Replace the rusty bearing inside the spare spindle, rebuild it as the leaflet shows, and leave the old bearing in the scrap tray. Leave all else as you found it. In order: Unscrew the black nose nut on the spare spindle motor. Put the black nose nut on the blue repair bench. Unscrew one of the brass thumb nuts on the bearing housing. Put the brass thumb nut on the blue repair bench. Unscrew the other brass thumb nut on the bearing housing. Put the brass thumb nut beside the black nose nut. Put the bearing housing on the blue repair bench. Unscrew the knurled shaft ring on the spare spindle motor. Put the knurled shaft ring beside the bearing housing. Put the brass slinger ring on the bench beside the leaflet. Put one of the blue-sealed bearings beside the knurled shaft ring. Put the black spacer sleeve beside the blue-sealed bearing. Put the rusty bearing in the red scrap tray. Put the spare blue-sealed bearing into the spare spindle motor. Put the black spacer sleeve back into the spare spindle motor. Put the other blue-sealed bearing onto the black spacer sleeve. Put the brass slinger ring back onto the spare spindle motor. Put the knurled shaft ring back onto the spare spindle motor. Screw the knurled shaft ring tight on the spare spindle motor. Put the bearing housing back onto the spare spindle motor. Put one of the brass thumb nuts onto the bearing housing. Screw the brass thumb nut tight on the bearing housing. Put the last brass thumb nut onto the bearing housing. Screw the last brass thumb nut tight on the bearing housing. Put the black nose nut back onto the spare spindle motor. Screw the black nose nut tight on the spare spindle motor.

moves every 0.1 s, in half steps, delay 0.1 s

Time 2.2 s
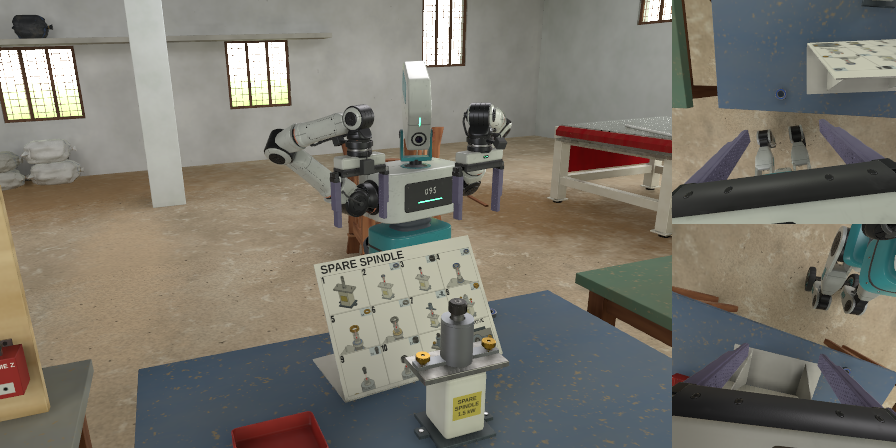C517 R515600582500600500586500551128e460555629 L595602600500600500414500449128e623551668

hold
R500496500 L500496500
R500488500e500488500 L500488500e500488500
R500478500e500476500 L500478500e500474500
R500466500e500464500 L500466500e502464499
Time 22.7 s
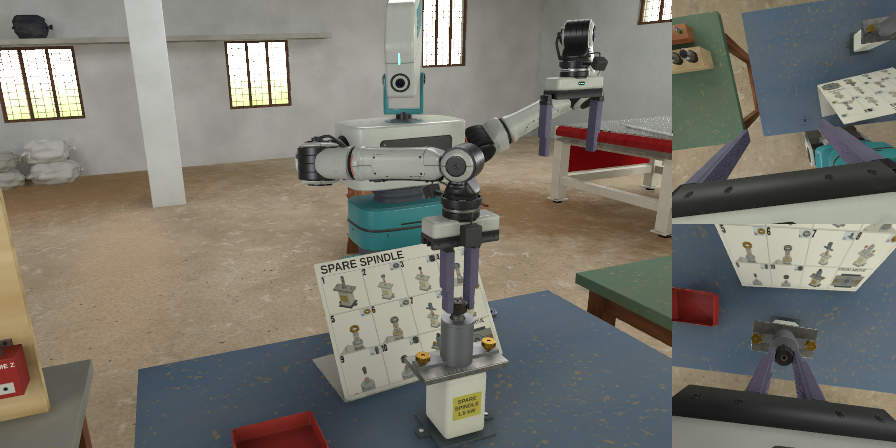C517 R555609471500600500594500534044e492547513 L639556567500600500406500466128e669524627

hold
hold
R499500498500508500500
R500500500500546500500e503490501
R500500500500588500500
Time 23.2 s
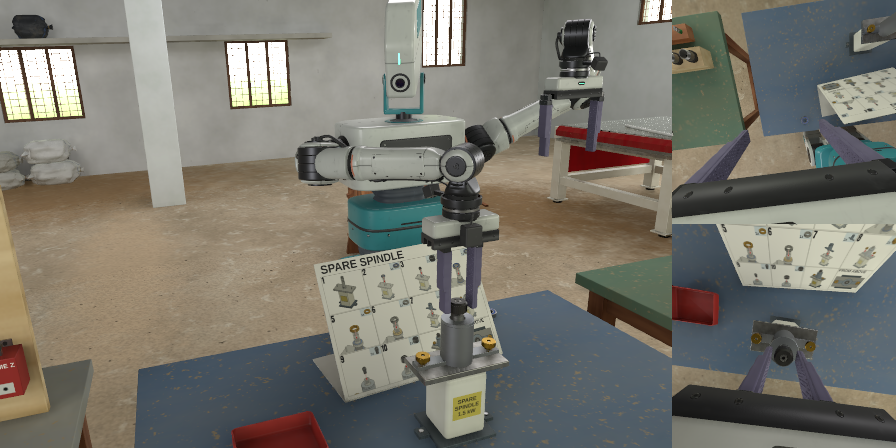C517 R555610471500600500596500527043e493547514 L639556567500600500406500466128e669524626

R500500500500606500500
R500500500500610500500
R500500500500610500500
R500500500500610500500
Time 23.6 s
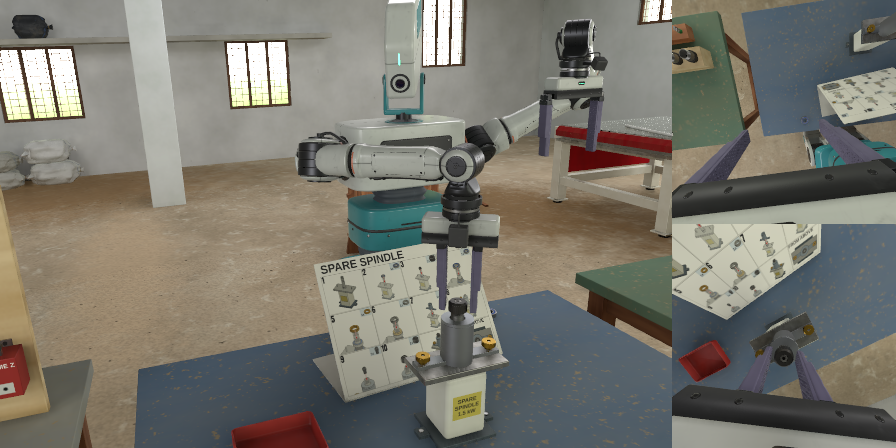C517 R555610471500600500587500450043e493546514 L639556567500600500406500466128e669524626

R500500500500610500500
R500500500500610500500
R500500500500608500500
R500500500500608500500e499490503
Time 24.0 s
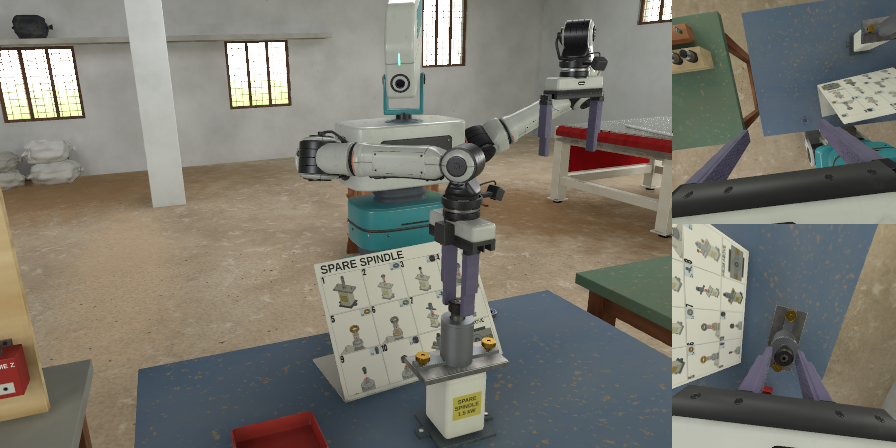C517 R555610471500600500522500402043e493545514 L639556567500600500406500466128e669524626

R500500500500610500500
R500498500500610500500
R500500500500610500500
R500500500498610501500
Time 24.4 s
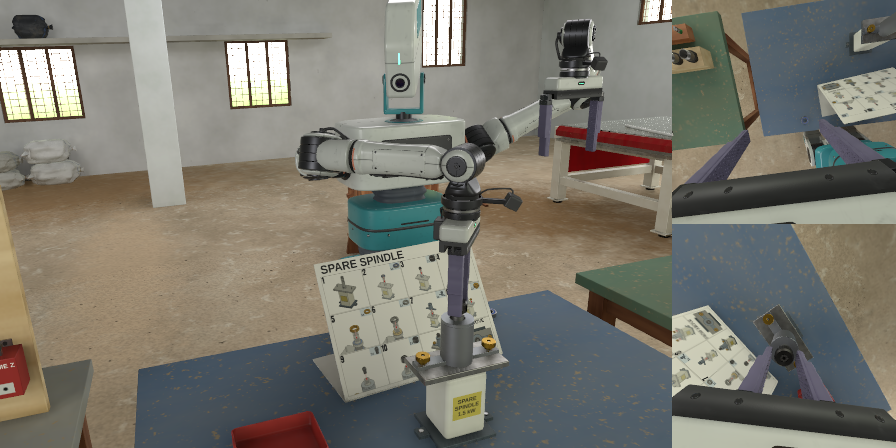C517 R555609471500600501443500418043e493543514 L639557567500600500406500466128e669524626

R500500500498610501500
R500500500500608500500
R500500500499608498500e501486502
R500500500500610500500
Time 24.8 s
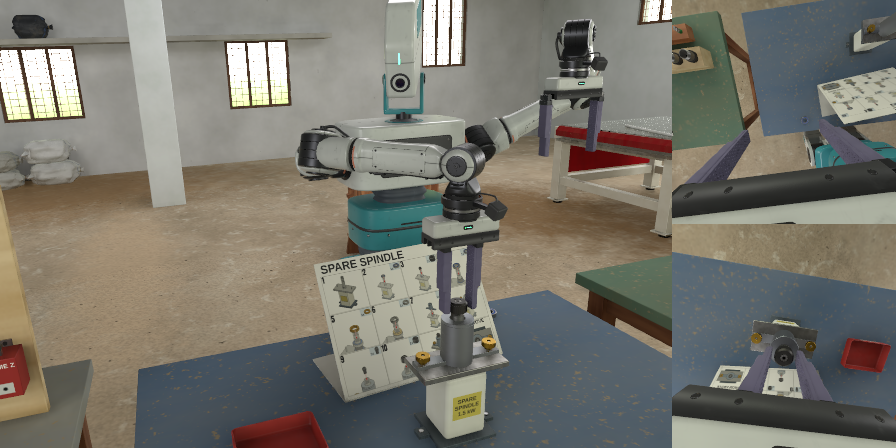C517 R555610471500600500401500487043e493541515 L639556567500600500406500466128e669524627

R500500500500610500500
R500500500500610500500
R500500500500610500500
R500500500500610500500
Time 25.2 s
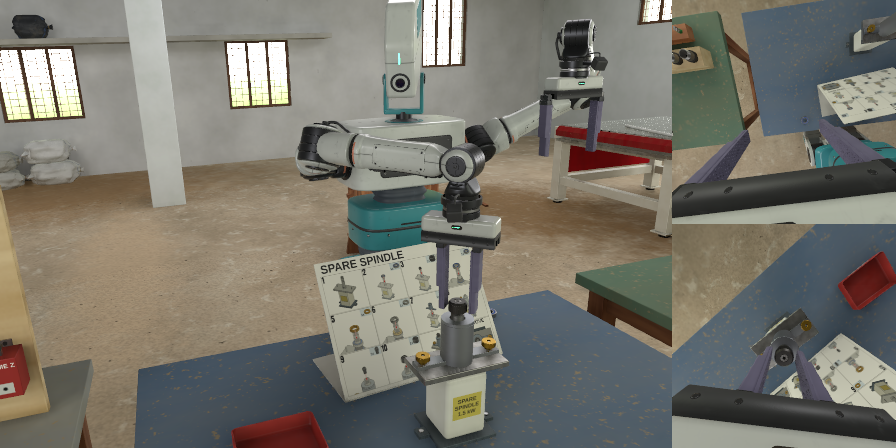C517 R555610471500600500424500565043e494539515 L639556567500600500406500466128e669524627

R500500500500608500500
R500500500500602500500
R500500500500564500500
R500500500500522500500
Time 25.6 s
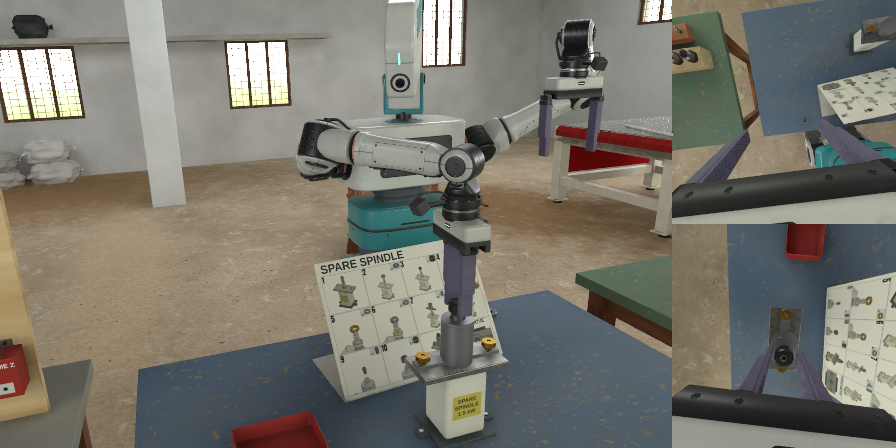C517 R555610471500600500490500599043e494538516 L639556567500600500406500466128e669524627

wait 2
R500500500500500500460
R500500500500500500460
R500500500500500500460
hold
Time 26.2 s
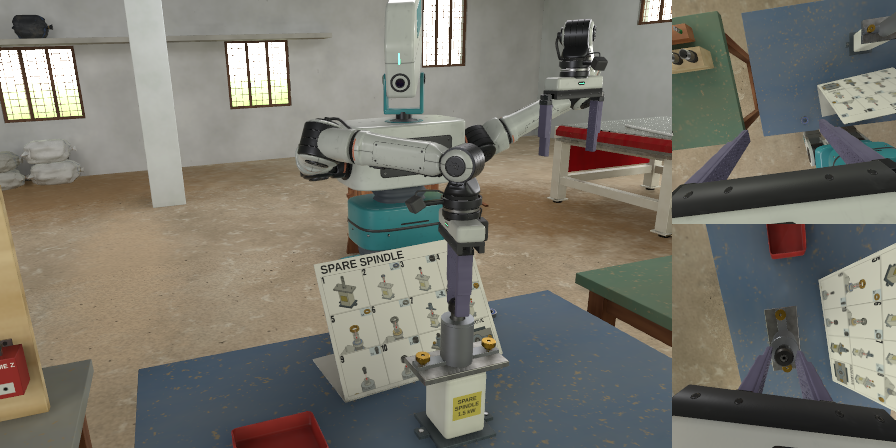C517 R555610471500600500494500600037e494538516 L639556567500600500406500466128e669524627

R500500500500500500490
R500500500500500500490
R500500500500490500490
R500500500500450500500
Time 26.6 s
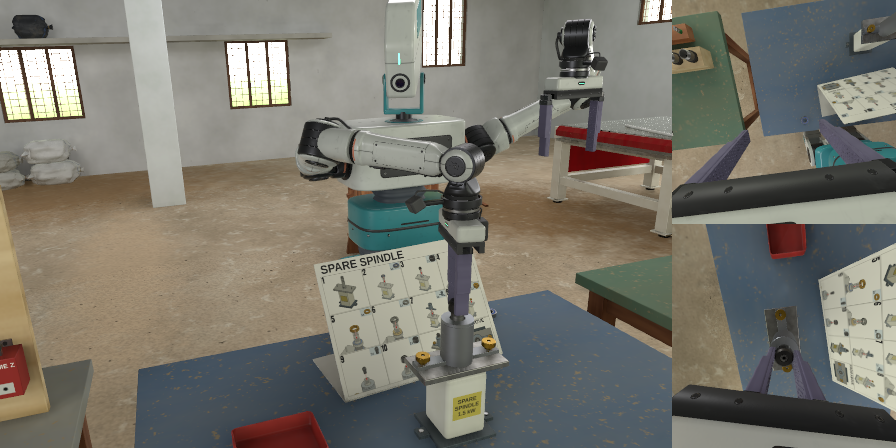C517 R555610471500600500491500600032e494538516 L639556567500600500406500466128e669524627

R500500500500406500500
R500500500500386500500
R500500500500382500500e499506498
R500500500500382500500
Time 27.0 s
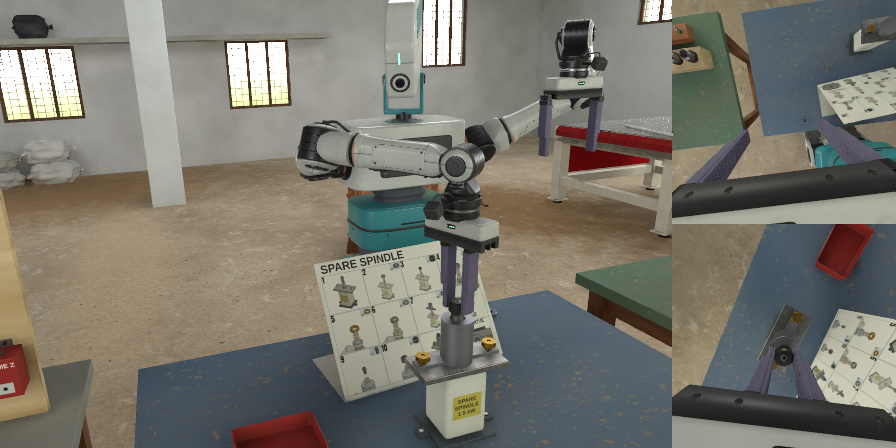C517 R555610471500600500423500564032e493540515 L639557567500600500406500466128e669524627

R500500500500382500500
R500500500500380500500
R500500500500380500500
R500500500500382500500
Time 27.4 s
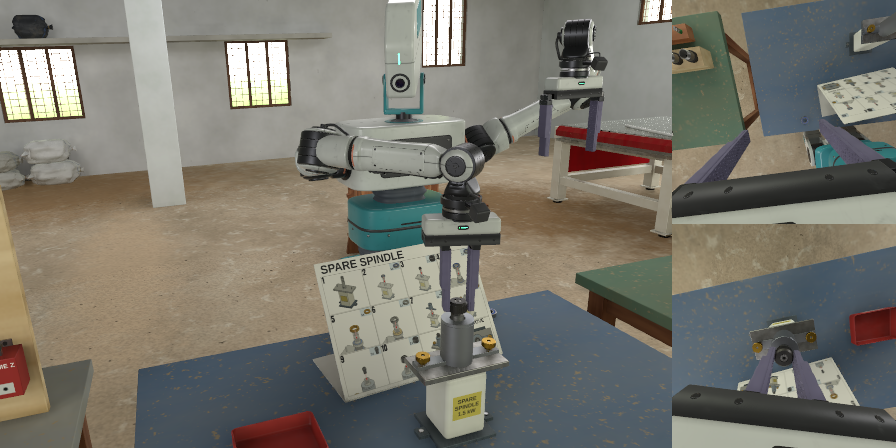C517 R555610471500600500402500479032e493542515 L639556567500600500406500466128e669524627

R500500500500382500500
R500500500500382500500
R500500500500382500500e500500500
R500500500500382500500
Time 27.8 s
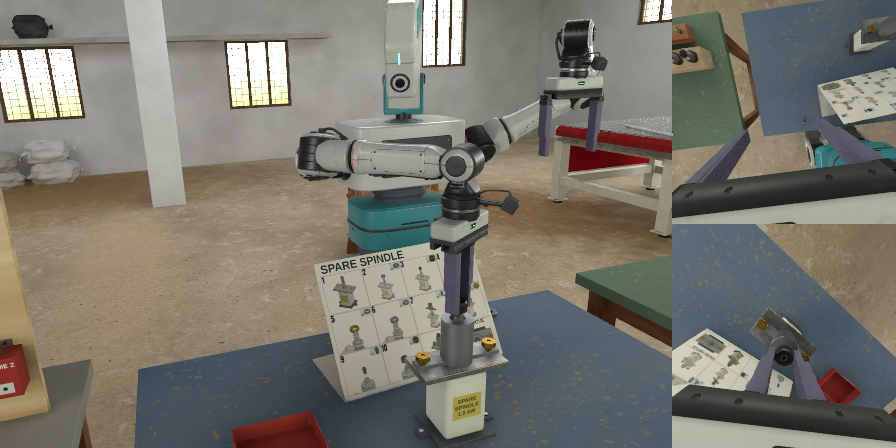C517 R555609471500600500455500411032e493543514 L639556567500600500406500466128e669524627

R500500500500382500500
R500500500500382500500
R500500500500380500500
R500500500500380500500
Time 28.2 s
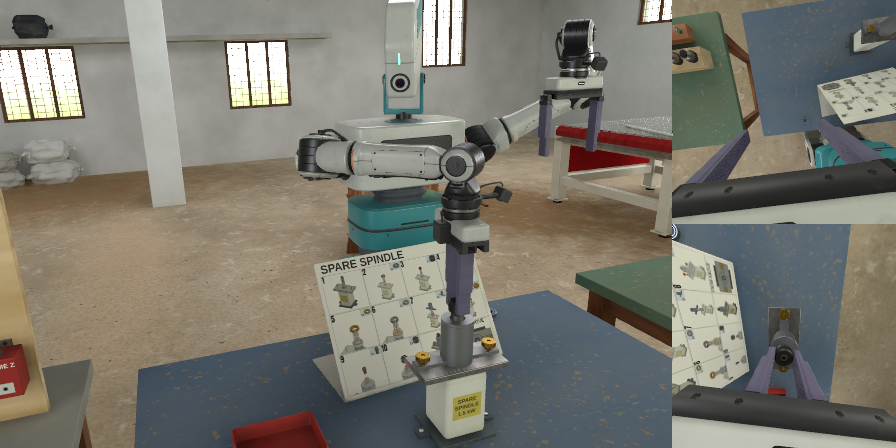C517 R555609471500600500542500409032e493545514 L639556567500600500406500466128e669524626

R500500500500382500500
R500500500500382500500
R500500500500382500500
R500500500500382500500
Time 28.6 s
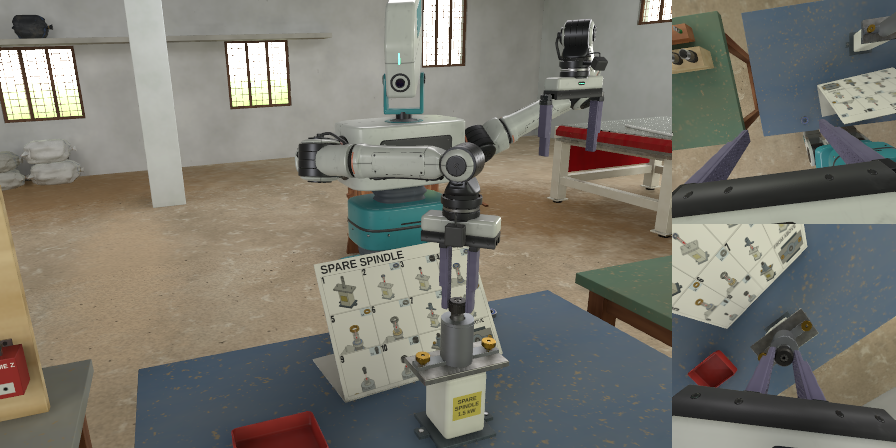C517 R555609471500600500597500476032e493546514 L639556567500600500406500466128e669524627

R500500500500390500511
R500500500500430500500
hold
hold
